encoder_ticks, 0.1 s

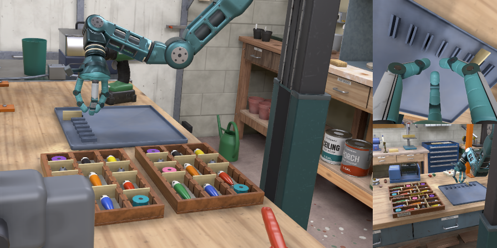R joints 1 34 76 43 -109 94, 562 63 71, 6 1 -100, 14 -99 -1, 20, tips 0 -18 153, 16 9 153, -15 9 153. Torso joints 770. Base. Camera 538 1486 490, -18 -94 -30, -98 16 8
2062,2438,2916,2538,810,3122,20,0,-18,153,16,9,153,-15,9,153,770,0,0,2048

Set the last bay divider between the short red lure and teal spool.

2124,2512,2775,2524,828,3027,20,0,-19,153,15,9,153,-16,10,153,770,0,0,2048
